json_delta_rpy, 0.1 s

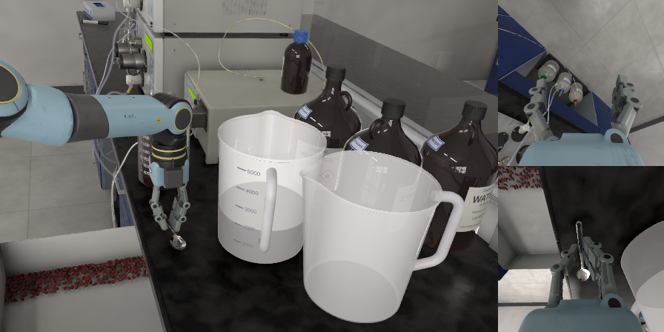R 343 -590 856, -5 -4 -100, 71 -70 0, 7. L 615 241 984, 0 0 -100, 0 100 0, 104. Camera -345 -1029 1425, 82 33 -46, 42 -91 8

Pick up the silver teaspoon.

{"right": {"position": {"x": -3.6, "y": 5.4, "z": 3.5}, "rotation": {"roll": -0.8, "pitch": 1.4, "yaw": 3.7}, "grip": 0.00}}
